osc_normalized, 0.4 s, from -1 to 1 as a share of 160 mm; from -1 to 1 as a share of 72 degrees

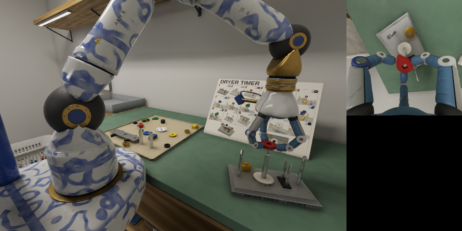R 358 -352 121, 1 1 -100, 78 -63 0, 36, tips 0 -28 132, 22 11 132, -23 12 132. Base. Camera -95 -360 320, 79 54 -29, 57 -82 0

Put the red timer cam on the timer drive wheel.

[-0.003, -0.004, -0.033, 0.002, 0.001, -0.003, 0.53, 0.000, 0.000, 0.000, 0.000, 0.000, 0.000, 0.000, 0.000, 0.000, 0.000, 0.000, 0.000]
